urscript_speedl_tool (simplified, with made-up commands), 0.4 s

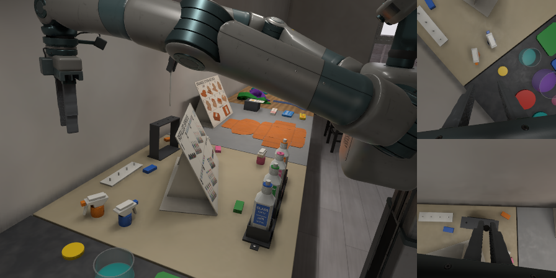R -148 167 1249, -30 94 16, 47 0 88, 13. L -323 245 660, 0 100 0, 63 0 -78, 49. Base. Camera 563, 3 36 93, 100 -9 0

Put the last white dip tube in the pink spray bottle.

right: speedl(in_tool([-0.179, -0.025, -0.181, -0.29, 0.00, 0.80]), a=5)
right: rq_move(231)
left: speedl(in_tool([-0.001, 0.000, 0.000, 0.00, 0.00, 0.00]), a=5)
left: rq_move(158)
set_base([0.000, 0.000, 0.000])
